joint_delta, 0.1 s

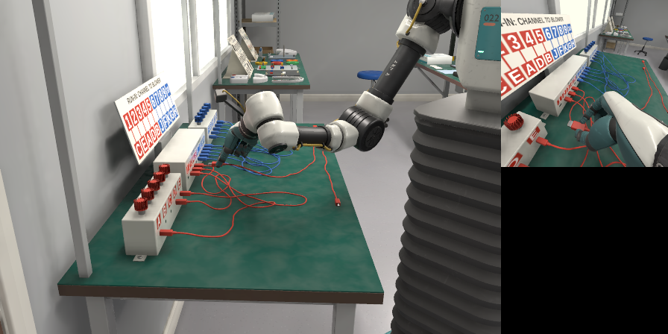R joints 20 16 84 -33 -105 131, 445 -491 118, 37 -37 -85, -70 -71 1, 4, tips 16 33 124, 16 59 125, 7 45 62, -10 43 56, -22 42 51. Torso joints 387. Base. Camera 1114 379 507, -62 -70 -35, -74 67 -1

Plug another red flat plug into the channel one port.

R504504487506507503496t501510497i502490496m500500500r500500500l500500500 B500501500
